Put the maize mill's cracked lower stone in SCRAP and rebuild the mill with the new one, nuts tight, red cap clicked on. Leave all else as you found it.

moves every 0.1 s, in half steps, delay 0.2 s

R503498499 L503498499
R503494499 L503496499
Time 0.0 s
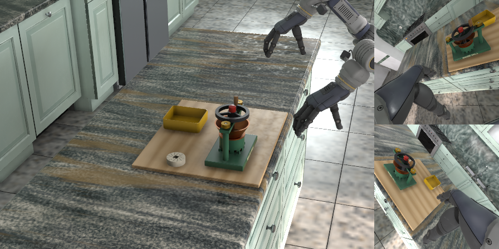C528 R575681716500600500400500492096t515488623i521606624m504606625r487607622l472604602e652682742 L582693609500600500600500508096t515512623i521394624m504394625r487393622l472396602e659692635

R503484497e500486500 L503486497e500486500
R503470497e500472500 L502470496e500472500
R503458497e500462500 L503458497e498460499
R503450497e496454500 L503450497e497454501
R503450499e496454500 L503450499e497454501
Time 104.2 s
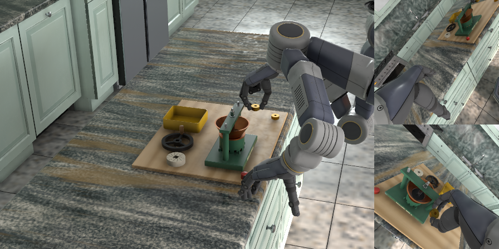C528 R549710672500600499403500523020t515530624i524565625m506564625r490543556l478542551e624710637 L542693524500600500573500432096t515512623i521395624m504394625r487393622l472396602e554621574

R533584540502506501500t501510498
R529578534500504500500t501511497i498494499m500495499
R521562524t501513496i498493498m500494498
R513544512t501510498i499495499m500496499
R507526505t500502499i500498499m500499499
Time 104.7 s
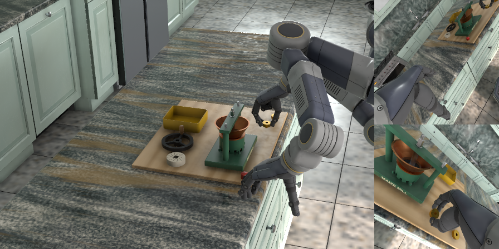C528 R558732684501600499405501531020t515530624i524565625m506564625r490543556l478542551e639710633 L541693524500600500573500432096t515512623i521395624m504394625r487393622l472396602e554621574

R502510501t500499500i501501500m500501500
Rt500497500i501502500m500502500
Rt500497500i500503500m500504500
Rt500495500i500505500m500505500
Rt500494500i500505500m500506500r500499502l500499501
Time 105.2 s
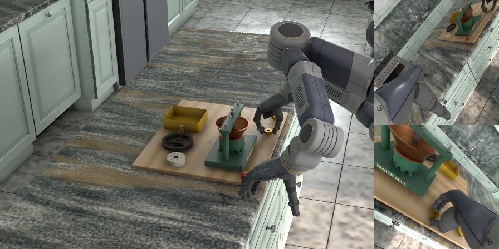C528 R559737685501600500405501531024t515527624i524567625m506566625r490543556l478542551e640709632 L541693523500600500573500432096t515512623i521395624m504394625r487393622l472396602e554621574

Rt500495500i500504500r500498506l500498505
Rr500498504l500499504
Rm500501500r500498506l501499506
R502500496r500499505
Rl501499504
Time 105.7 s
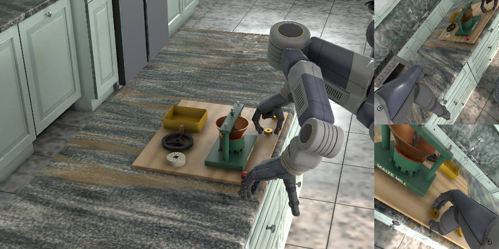C528 R559737685501600500405501531037t515521624i524573625m506573625r490541561l478540555e640709632 L541693524500600500573500432096t515512623i521395624m504394625r487393622l472396602e554621574

Rr500500502l500500502
Rr500500501
R502498501
R502494501
R501486498
R498470495
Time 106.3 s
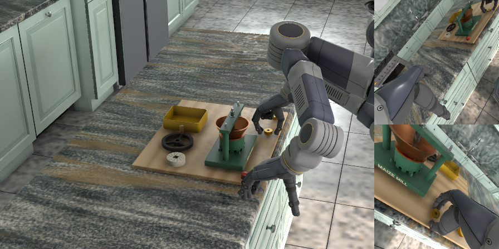C528 R559737685501600500405501531037t515521624i524573625m506573625r490540566l478539559e640709632 L541693524500600500573500432096t515512623i521395624m504394625r487393622l472396602e554621574

R493452491t500498500i500501500m500502500
R486434486t500497500i500503500m500503500
R481420479
R474414474
R471412471
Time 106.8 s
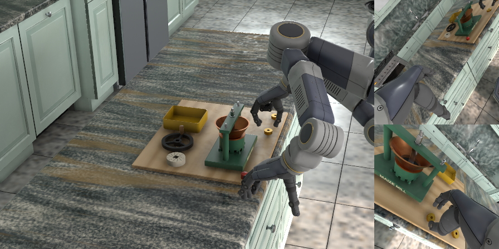C528 R557725682501600500405501531041t515519624i524575625m506575625r490540566l478539559e632710635 L542693524500600500573500432096t515512623i521395624m504394625r487393622l472396602e554621574

R467418465
R460426460
R451438452e421484502
R443452444e431482493
R438468440e445484491
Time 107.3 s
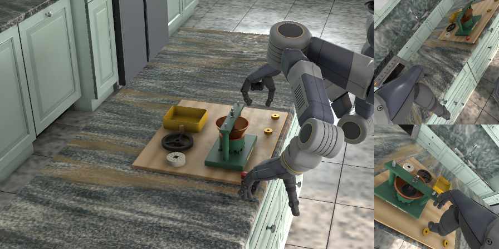C528 R546702673500600500405500531043t515518624i524576625m506576625r490540566l478539559e611708639 L541693524500600500573500432096t515512623i521395624m504394625r487393622l472396602e554621574

R438484440
R447498446
R459510457
R474514474
R488514487
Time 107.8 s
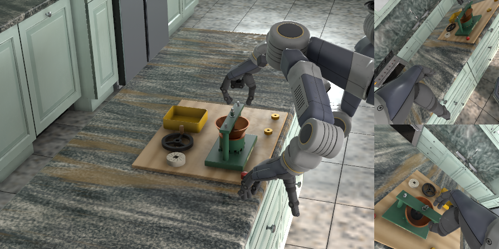C528 R530697657501600500405501531043t515518624i524576625m506576625r490540566l478539559e601705636 L541693523500600500573500432096t515512623i521395624m504394625r487393622l472396602e554621574

R498512495
hold
hold
hold
hold
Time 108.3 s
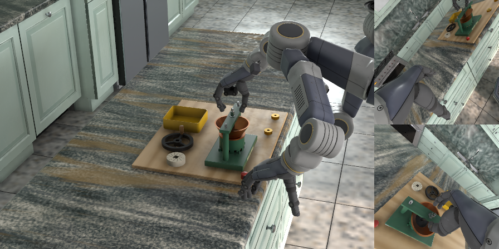C528 R527700655501600500405501531043t515518624i524576625m506576625r490540566l478539559e603705635 L541693523500600500573500432096t515512623i521395624m504394625r487393622l472396602e554621574

hold
R502500501
R503508499
R504516500501502503500
R504526500
R503532499t500504500i499496500m500496500
R503526499t500512500i499488500m500488500
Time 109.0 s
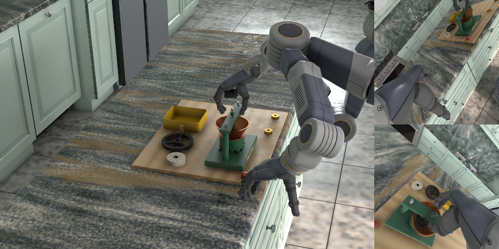C528 R527704655500600500405500532043t515518624i524576625m506576625r490540566l478539559e606706635 L541693523500600500573500432096t515512623i521395624m504394625r487393622l472396602e554621574

R503516499i500489500
Rt500503500i500499500m500499500
R503502499t501511497i499498499m500497498r500500498l501500498
Rt502522492i498492497m500492495r500500497
Rt503527490i498487496m500487495l501500497
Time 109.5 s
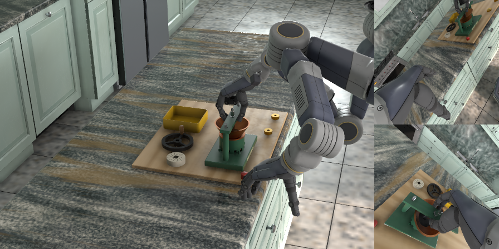C528 R527708655500600500405500532027t515526624i523569625m506569625r490540565l478539559e610707635 L541693523500600500573500432096t515512623i521395624m504394625r487393622l472396602e554621574

Ri499487496r500500497
Rt503526491i499485496m499485495r500500497l501500498
Rl500500498
R503494499r500500497l500500498
R503490499t503527490l500500498
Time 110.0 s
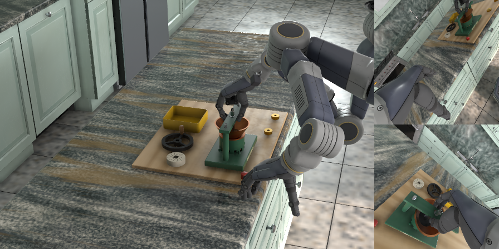C528 R527708655500600500405500532024t515528624i523567625m506568625r490540561l479539555e610708635 L541693523500600500573500432096t515512623i521395624m504394625r487393622l472396602e554621574

R502480501
R502470501r500501498l500501498
R503460499
R503452499
R507452505r500501499l500501499
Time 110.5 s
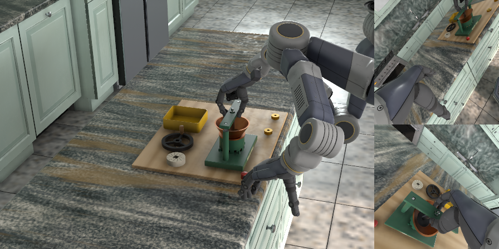C528 R527703655500600500405500532024t515528624i523567625m506567625r490541558l478540552e605706635 L541693524500600500573500432096t515512623i521395624m504394625r487393622l472396602e554621574

R515456517
R531472536
R545490553r499501499l500501499
R557508567
R565524574
